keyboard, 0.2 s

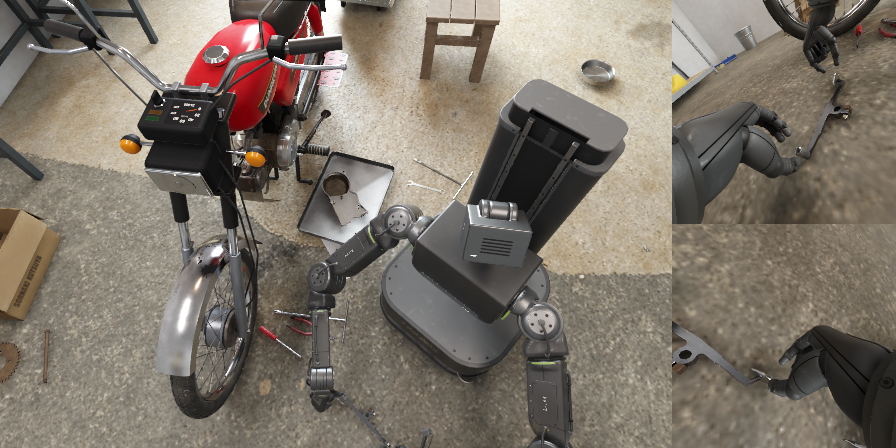R -124 1501 148, 38 91 19, -62 40 -67, 14, tips 13 21 105, 13 57 105, 5 36 63, -8 33 56, -18 33 50. L 59 1488 7, -13 96 26, 98 10 16, 30, tips 13 -18 104, 20 -61 105, 6 -61 105, -8 -34 55, -18 -33 50. Base. Camera 1551, -7 88 47, 100 7 0

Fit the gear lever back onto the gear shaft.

R> f1
